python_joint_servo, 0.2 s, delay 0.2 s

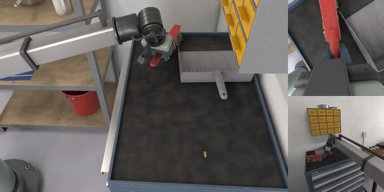R joints -53 101 230 257 23 -89 -61, 586 859 40, -20 39 -90, 90 44 0, 26. Camera 1136 344 644, -54 41 -74, 65 76 -6
arm.servo_j([-0.929, 1.771, 0.230, 0.257, 0.401, -1.558, -1.058])
arm.gripper.move(0.026)

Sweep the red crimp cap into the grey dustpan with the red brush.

arm.servo_j([-0.992, 1.780, 0.208, 0.235, 0.270, -1.417, -0.646])
arm.gripper.move(0.000)
